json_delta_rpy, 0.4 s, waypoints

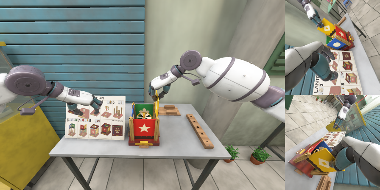R 724 -83 310, 35 5 -94, -7 100 3, 0, tips 21 46 153, 33 67 154, 10 64 155. L 641 287 271, 37 14 -92, -36 93 0, 50, tips 21 -23 153, 34 -93 155, 9 -94 155. Base. Head 0 29. Camera 242 0 588, 88 0 -48, 0 -100 0

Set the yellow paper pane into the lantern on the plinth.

{"right": {"position": {"x": 0.3, "y": 0.2, "z": -69.2}, "thumb": {"thumb_x": -1.9, "thumb_y": 11.0, "thumb_z": -3.8}, "index": {"index_x": -0.5, "index_y": -3.9, "index_z": -1.4}, "middle": {"middle_x": -1.9, "middle_y": -6.5, "middle_z": -2.8}}, "left": {"position": {"x": 0.0, "y": 0.0, "z": -0.1}, "grip": 0.43, "thumb": {"thumb_x": 0.4, "thumb_y": 0.6, "thumb_z": 0.0}}, "base": {"forward": 0.1, "left": 0.2, "turn_left": 0.0}}
